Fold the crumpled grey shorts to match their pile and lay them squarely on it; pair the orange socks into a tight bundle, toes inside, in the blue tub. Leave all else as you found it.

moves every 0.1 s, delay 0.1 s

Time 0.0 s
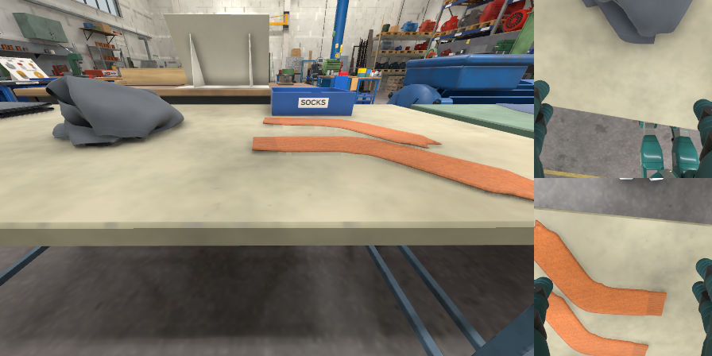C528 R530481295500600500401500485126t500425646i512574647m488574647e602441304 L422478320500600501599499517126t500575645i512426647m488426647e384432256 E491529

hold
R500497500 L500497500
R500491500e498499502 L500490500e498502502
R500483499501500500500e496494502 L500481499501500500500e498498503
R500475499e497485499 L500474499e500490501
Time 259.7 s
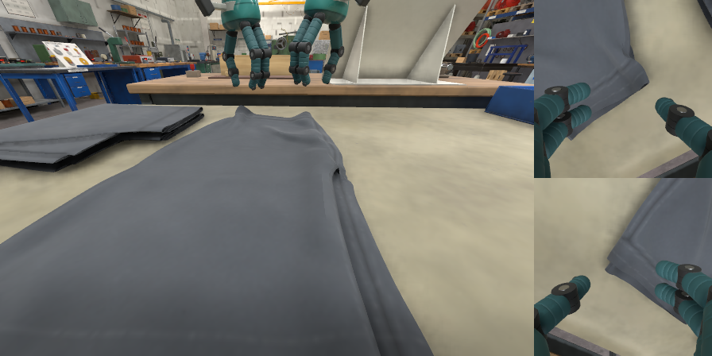C532 R530510361495600501422497438059t500461646i512538647m488538647e580454302 L493510366505600500432504573059t500539646i512463647m488463647e444460307 E502532

hold
hold
hold
hold
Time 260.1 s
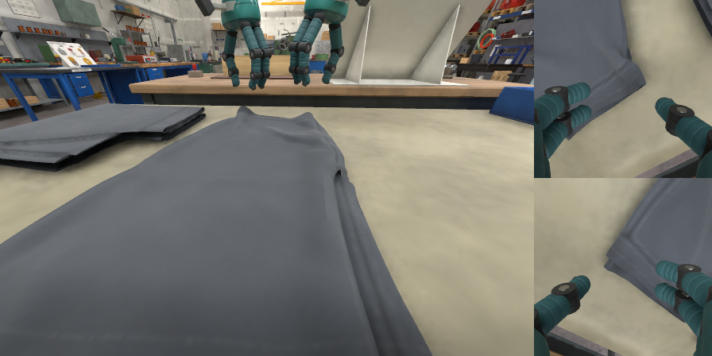C532 R530510361495600501422497438059t500461646i512538647m488538647e580454303 L493510366505600500432504573059t500539646i512463647m488463647e444460307 E502532

hold
hold
R502507501 L498507503
R505515503499501501500 L497514506499501500500
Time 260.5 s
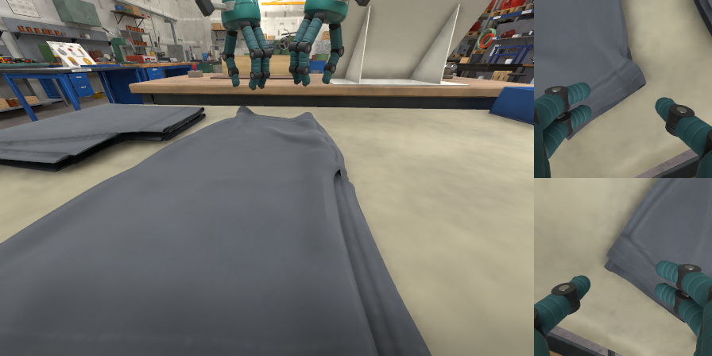C532 R530510361495600501422497438059t500461646i512538647m488538647e580454303 L493511366505600500432503573059t500539646i512463647m488463647e444460307 E502532

R506519504498501501500 L497517507498501499500
R505519504 L497516507
R505518503499501501500 L496516507499500500500
R505518502 L496516506499501500500
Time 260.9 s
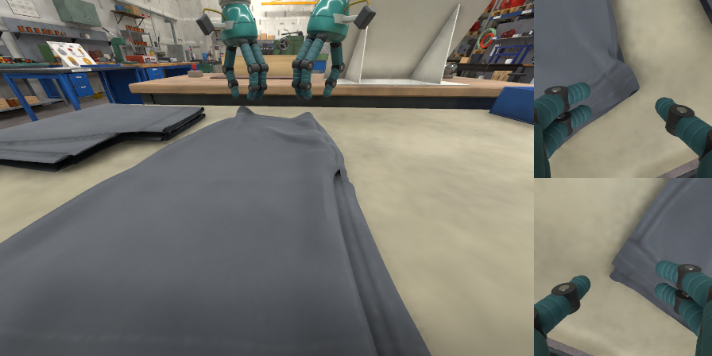C532 R532518363494600499421495439059t500461646i512538647m488538647e580459303 L491518369506600498433506574059t500539646i512463647m488463647e447463307 E502532

R503515502 L498514504
R501512501 L500512502
R500511500 L500510500
R500511500499500500500 L500510500
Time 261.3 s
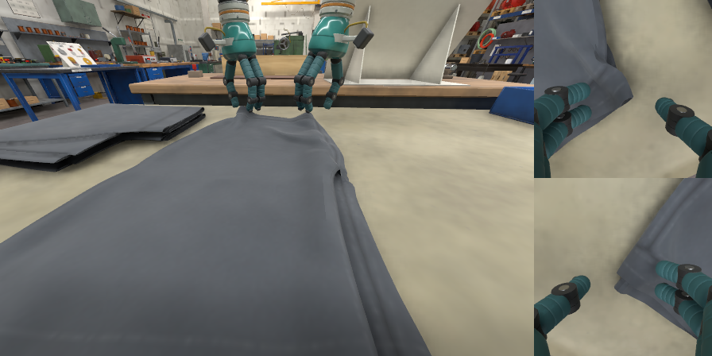C532 R533524363493600499421494440059t500461646i512538647m488538647e580462303 L490523371506600497433506574059t500539646i512463647m488463647e450466307 E502532

R500511500 L500509500
R500511500 L500510500
R500510500 L500510500
R500509500 L500509500
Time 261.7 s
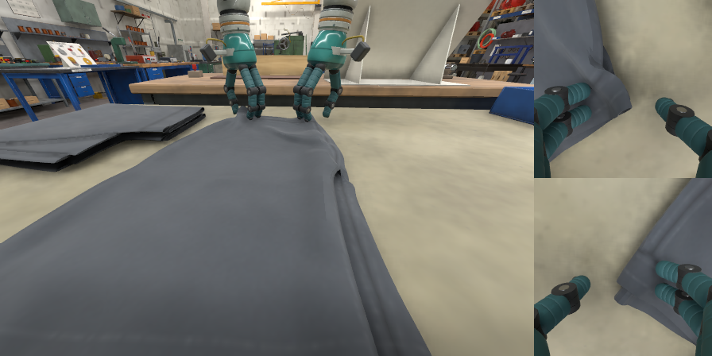C532 R533529363493600498421493440059t500461646i512538647m488538647e579465303 L490528371506600497433506574059t500539646i512463647m488463647e450468307 E502532

R500506500 L500506500
hold
R500501500
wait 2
Li500499500
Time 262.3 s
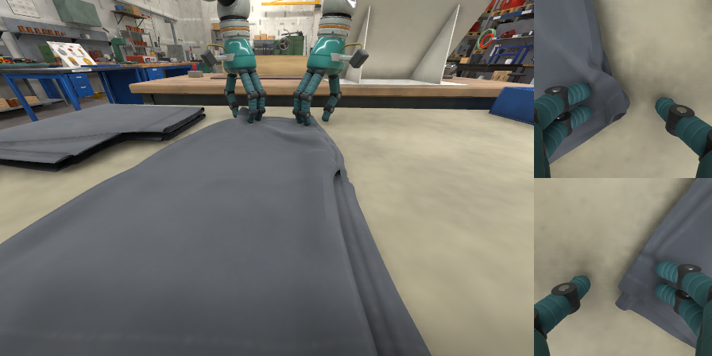C531 R533531363493600498421493440059t500461646i512538647m488538647e579466303 L490529371506600497433506574059t500539646i512463647m488463647e450469307 E502532

R500501500 L501502500m500499500
R499502500 L501502499
R499502499t500503500i500498500m500498500 L501503499t500497500i500502500m500502500
R498502499t500510499i500493499m500493499 L501503499500500500500t500491498i500507499m500507499
R498502499t500518497i500486498m500487498 L502503498t500498500i500501500m500501500
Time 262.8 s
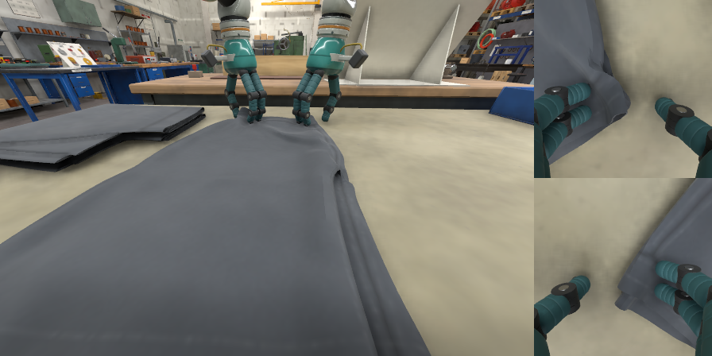C531 R533531363493600498421493440058t500461646i512537647m488537647e579467303 L491529370506600497433506574057t500538646i512463646m488463646e450469307 E502532

R498502499t500528492i500478495m500478495 Lt500489498i500509499m500509499
R498502499t500521494i500482496m500482496 L501503499500500500500t500482496i500515498m500515498
R499502499500500501500t500491503i500504502m500504502 L501503499499500500500t500499500i500501500m500501500
R499501499t500485506i500510504m500509504 L500503499t500494500i500507500m500507500
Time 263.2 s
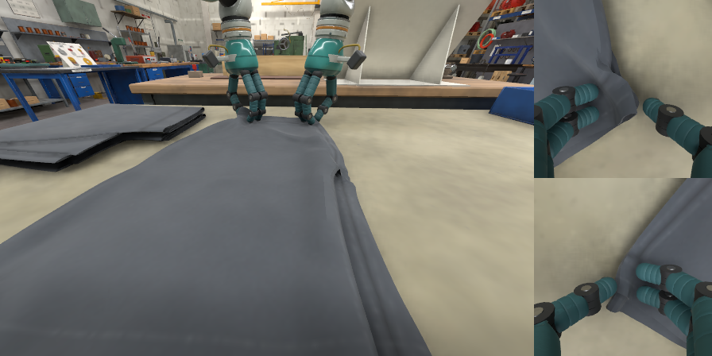C531 R532532362493600498421493439014t500487640i512518643m488518643e579467303 L492529370507600496434507574033t500523643i512473645m488473645e450470307 E502532

R499501499t500485505i500513504m500512504 L500503499t500507503i500499502m500499502
R497502499499500500500t500498502i500506503m500506503 L501503498500500500500t500502501i500498501m500498501
R498503499 Lt500492498i500506499m500506499
R498503499t500503500i500498500m500498500 L501504499499500500500t500478493i500515496m500515496
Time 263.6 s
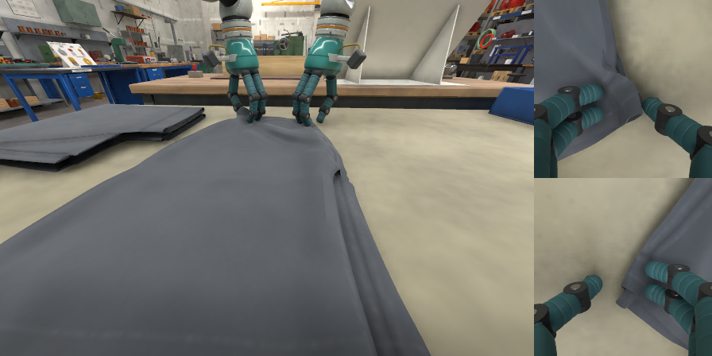C531 R531531362492600497421492440039t500472646i512529647m488528647e580467303 L492529369507600496433508574036t500527645i512473646m488474646e450470307 E502532

R497504498499500501500t500513496i500488497m500488497 L501504499t500469487i500523493m500523493
R497504498t500521492i500482494m500482494 L501503499500500500500t500475488i500521493m500521493
R498504499t500528487i500476491m500476491 L500503499t500486494i500515496m500515496
R499503499t500518493i500483495m500484495 L500503500500500500500t500491497i500512497m500511497
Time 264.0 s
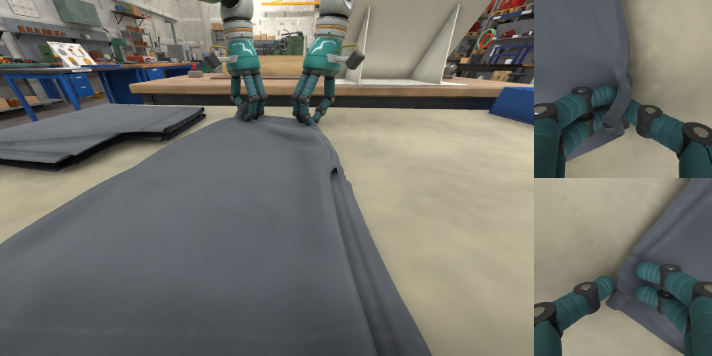C531 R530532361491599496421490440012t500488641i512517644m488516644e579467303 L493530368508600495434509574001t500506638i512487642m488488642e450470307 E502532

R499501499t500515493i500485495m500484495 L500503499t500493498i500510498m500509498
R499501499t500513494i500487496m500486495 L501504499499500500500t500488495i500513496m500513496
R499501499499500501500t500512495m500486496e500497500 L501504499m500512496
R499502499t500515493i500486495m500485494 L501504498t500483491i500516494m500516494
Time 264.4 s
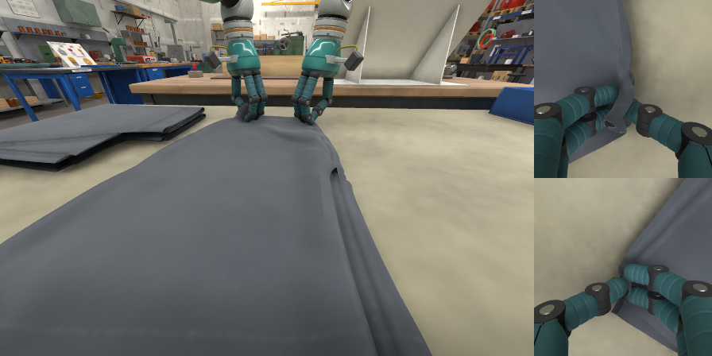C531 R530532361491599496421490440000t500495639i512509643m488509643e580467303 L493530368508599494434510574001t500507640i512488644m488489644e450470307 E502532

R498502499t500516492i500485494m500484494 L501505498500500499500t500482490i500517493m500517493
Rt500517491i500484493m500483493 L501505498499500499500t500481490i500518493
R498502499i500483492 L501505498i500518492
R497503499t500518490m500482492 L502505498m500517492
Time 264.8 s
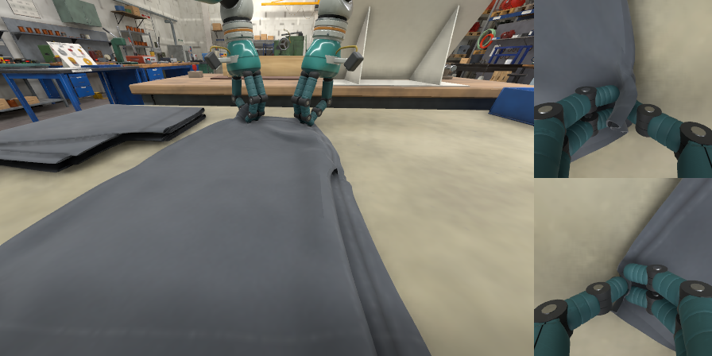C531 R529532360490599496421489440000t500495640i512509644m488509644e580467303 L494530367509599494434511574000t500507641i512489644m488490644e449471307 E502532

R497503499499500501500 Lt500480489
Ri500483492 L501506499m500518492
Li500519492
hold
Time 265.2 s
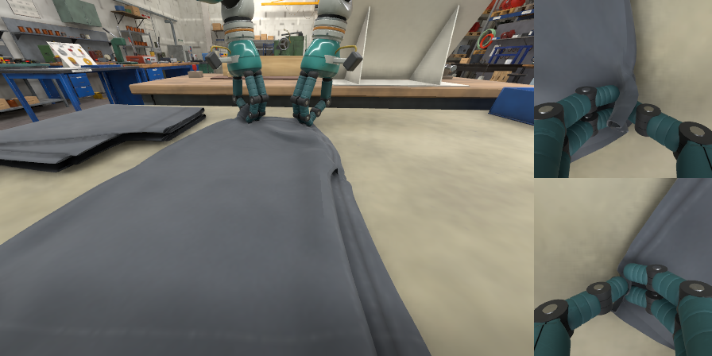C531 R529532360489599495421488440000t500495640i512509644m488509644e579467303 L494530367509599494434511574000t500506641i512489644m488490644e449471307 E502532

Rt500519489i500482491
Lt500479488
hold
Rm500482491
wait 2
R499498499 L501500499
R498492498 L501495498
R498488499 L501490498m500519491
R499485499500499500500m500481491 L500486498i500520491
R500483497501495500500 L500483497500503500500
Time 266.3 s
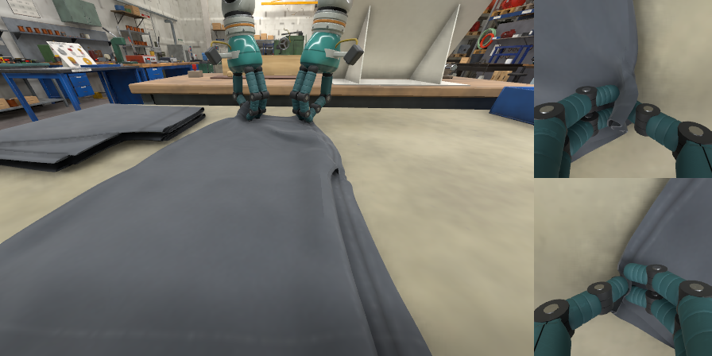C532 R528529359489599495421488440000t500496641i512509644m488509644e580465303 L494527366509599493434511574000t500506642i512489645m488490645e448469307 E502532

R499481496501492499500 L500482496501507500500t500479487
R499480495501490499500i500481491 L500480495501509500500i500520490
R499480494501490500500 L500479494501509500500
R500479495501490500500 L500479494501509500500
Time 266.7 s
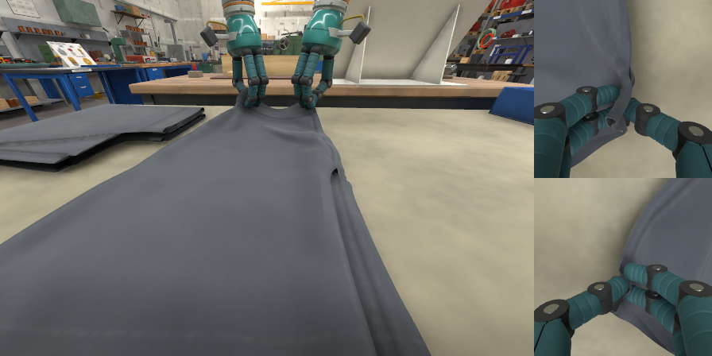C532 R528521358490599495427490432000t500496641i512509644m488508645e581462303 L494520364509599494440510579000t500506642i512489645m488490645e446466307 E502532

R500479495501490499500 L500480494501509501500
R500480495501490499500t500520488 L500480495501509501500
R500482495501491499500e502487499 L500482495500508500500
R500489497 L500488497500505500500
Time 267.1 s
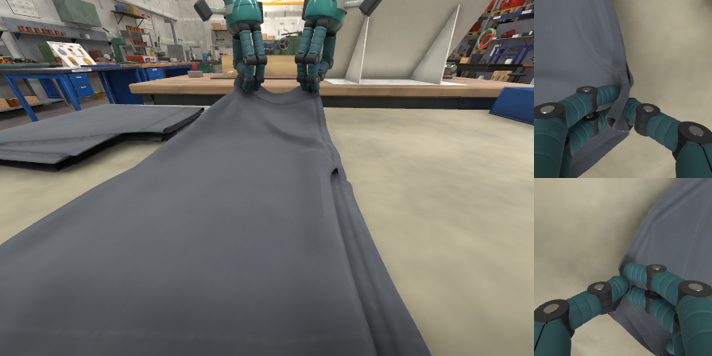C532 R528512356492600496438491422000t500496641i512509645m488508645e582457302 L495511362507600495451508587000t500506642i512489645m488490645e444461307 E502532

R500496499500498500500m500481490
Ri500480490
hold
hold
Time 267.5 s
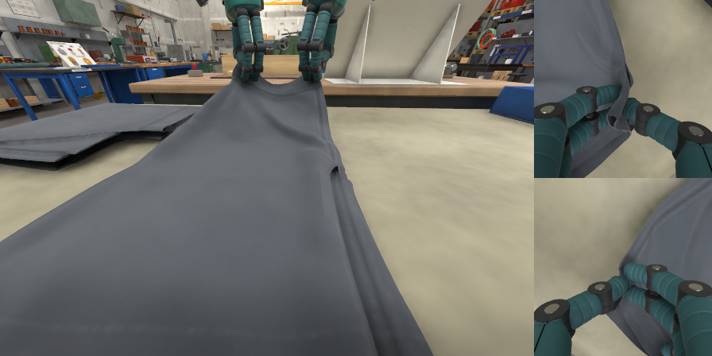C532 R528509355492600496442492419000t500496641i512509645m488508645e583454302 L495507361507600494455508589000t500506642i512489645m488490645e443459307 E502532

hold
R500491495 L500489494500501500500
R500482490 L499478489500502500500
R499476488 L499472487500503500500
R499477487500499500500 L499474486500503501500
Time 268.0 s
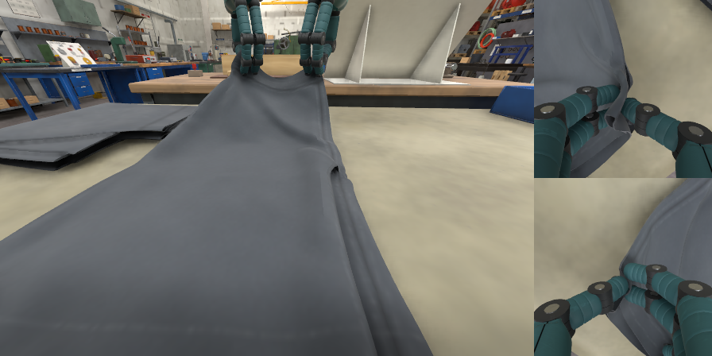C532 R528505353492600496442492419000t500496641i512509645m488508645e584453301 L494503359507600494456508590000t500506642i512489645m488490645e441457307 E502532

R499479487500497500500 L500476486500503501500
R499481487500496499500 L499479487500504500500
R500482487500496499500 L499481486500505500500e491488497
R499483487499494500500 L499482486500506501500e494482497
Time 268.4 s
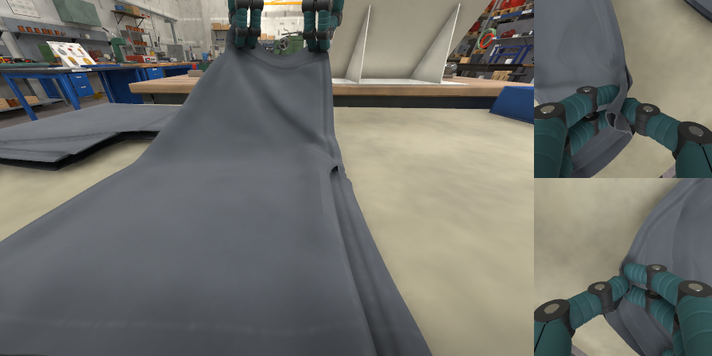C532 R527496348493600496445492417000t500496641i512509645m488508645e587448300 L494493353506600495461507592000t500506642i512489645m488490645e438452306 E502532

R499484487500490499500 L499483486500508501500e495481497
R499485486501486499500 L499484486500512501500e493481495
R499485486501483499500 L499484485500514501500
R499487487501484498500 L499486486501513501500t500479487e494487496
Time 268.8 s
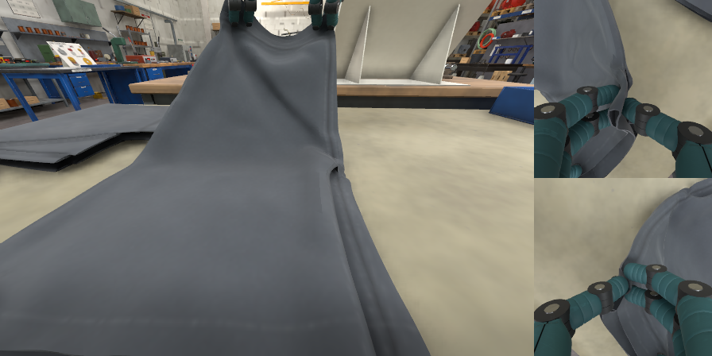C532 R527489342494600495457493410000t500496641i512509645m488508645e588445299 L494485347504600495473506596000t500506642i512490645m488490645e435445305 E502532

R500493492500490499500 L500492491e495490497
L500497497500503500500e499495499
Le501500500
hold
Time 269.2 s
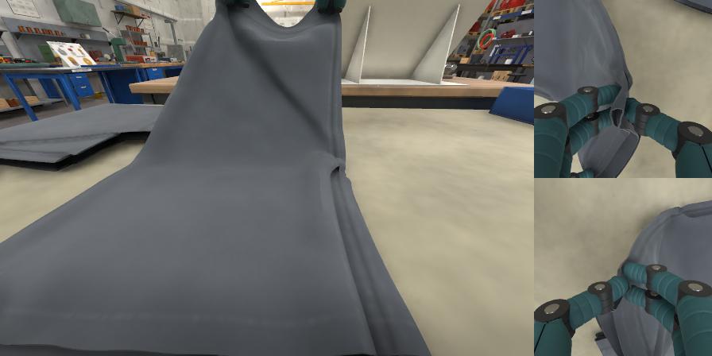C531 R527486338496600495471494404000t500496641i512509645m488508645e589443299 L494481343503600495484505599000t500506642i512490645m488490644e433441304 E502532

hold
hold
Lm500519491
R500500500 L499500500
hold
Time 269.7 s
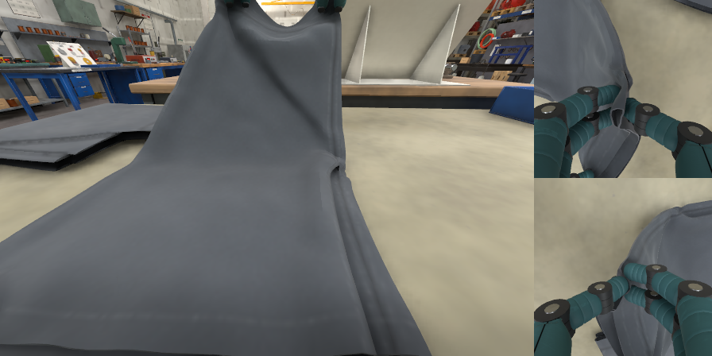C532 R527485338496600495471494405000t500496641i512509645m488508645e589443298 L494481343503600495485505599000t500506642i512490645m488491644e433441304 E502532

L500499499
hold
hold
hold
B495500500
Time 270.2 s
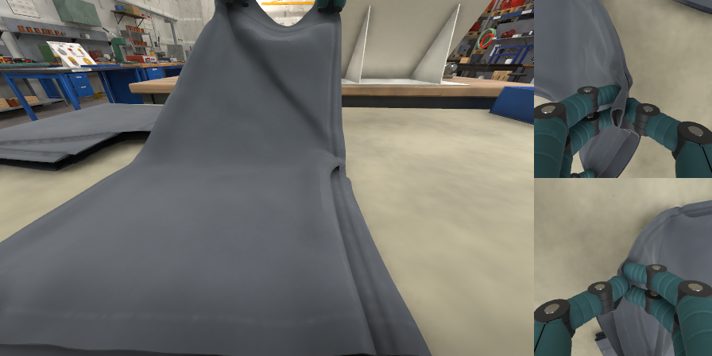C532 R527485338496600495471494405000t500496641i512509645m488508645e589443298 L494481343503600495485505599000t500506642i512490645m488491645e433441304 E502532

B486501500
B474501500
B462501500
B452501500
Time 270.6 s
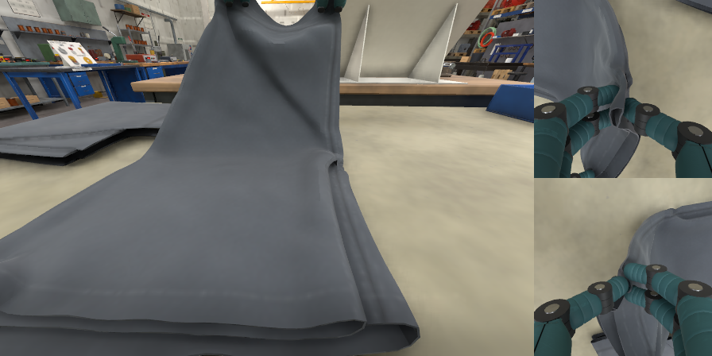C532 R527486338496600495471494405000t500496641i512509645m488508645e589443298 L494482343503600495485506599000t500506642i512490645m488491645e433441303 E502532

B444502500
B438502500
B434502500
B434502500
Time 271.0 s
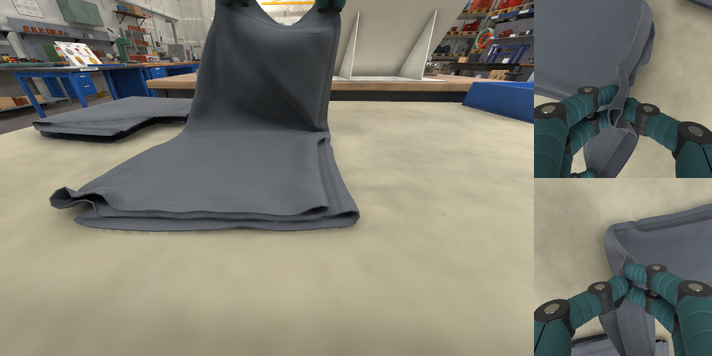C532 R527486338496600495471494405000t500496641i512509645m488508645e589443298 L494481343503600495485506599000t500506642i512490645m488491645e433441303 E502532

B435502500
B438501500
B443501500
B451501500
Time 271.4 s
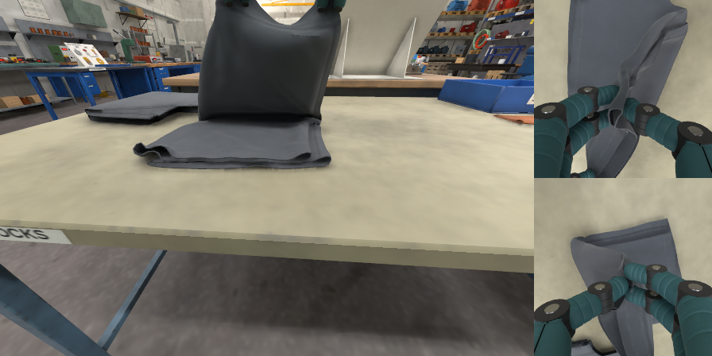C532 R527485338496600495471494405000t500496641i512509645m488508645e589443298 L494481343503600495485505599000t500506642i512490645m488491645e433441304 E502532

B461501500
B472501500
B483501500
hold
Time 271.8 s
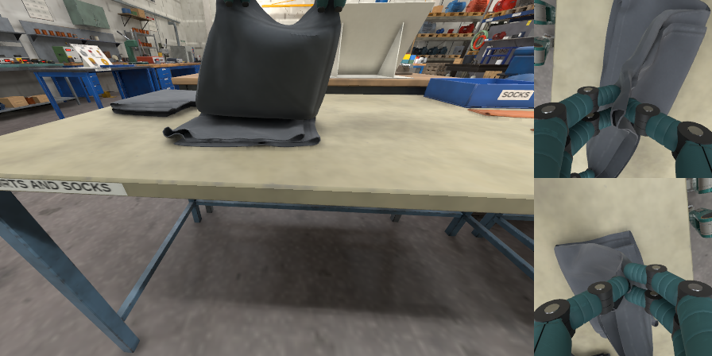C531 R527485338496600495471494405000t500496641i512509645m488508645e589443299 L494481343503600495485505599000t500506642i512490645m488491645e433441304 E502532

hold
hold
hold
hold
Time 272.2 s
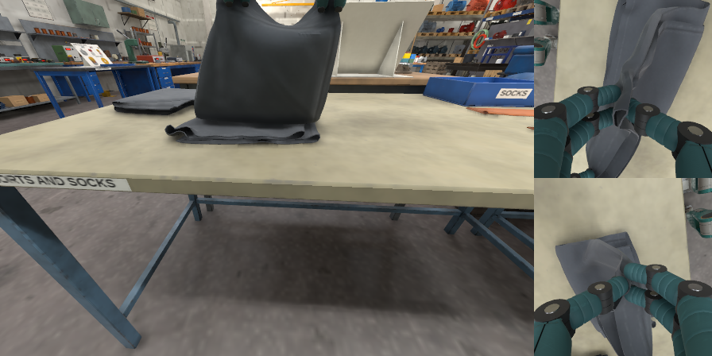C532 R527486338496600495471494405000t500496641i512509645m488508645e589443298 L494481343503600495485505599000t500506642i512490645m488491645e433441303 E502532

hold
hold
hold
hold
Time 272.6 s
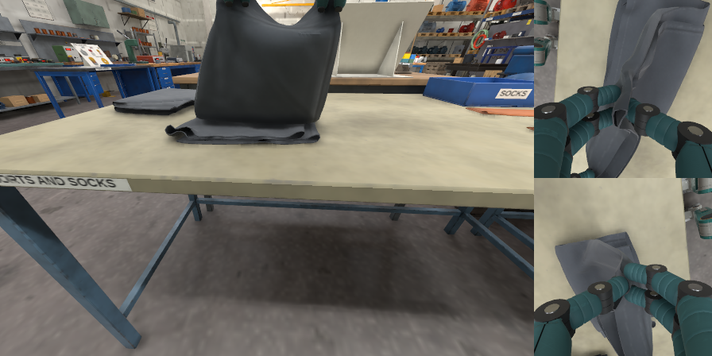C532 R527485338496600495471494405000t500496641i512509645m488508645e589443298 L494481343503600495485505599000t500506642i512490645m488491645e433441303 E502532

hold
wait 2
R500500498502495499500 L500500496502506501500
R500499496504490498500 L500500491504511501500
R501499495505488498500 L500499489505514501500
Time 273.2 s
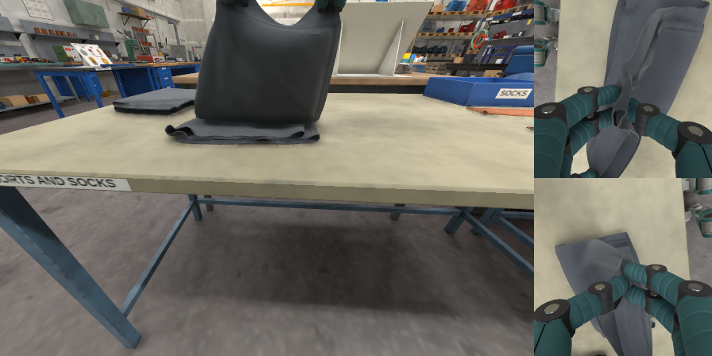C532 R527486338497600496473495404000t500496641i512509645m488508645e589443298 L494481342502600496488504599000t500506642i512490645m488491645e432441303 E502532

R501499495505488498500 L499499489505514502500
R501500495505488498500 L500500490505514502500i500519491
R500500495505487498500 L500500490505513501500
R500500495505487498500 L500500490505513501500
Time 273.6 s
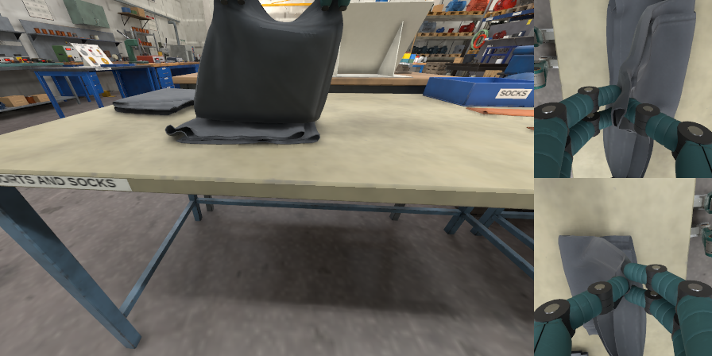C532 R527485336500600503491503400000t500496641i512509645m488508645e591443298 L493481338499600504508496600000t500506642i512490645m488491644e429440302 E502532

R501499495505488498500 L499499489505514502500t500478487
R501499495505488498500 L500500489504514502500
R501500494505488498500 L500501489504513501500
R500506491505491498500 L499506488504509501500
